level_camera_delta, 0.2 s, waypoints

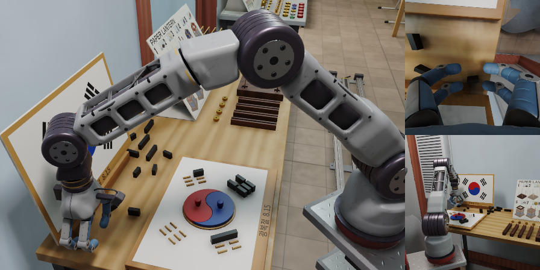R -237 633 541, 1 100 0, -16 0 -99, 35, tips 18 -26 131, 18 26 131, -18 26 131, -18 -26 131. Base. Camera 666, 0 57 82, 100 0 0

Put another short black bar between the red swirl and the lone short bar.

R497509499500500501499t500501500i500500500m500500500r500500500 B500500500
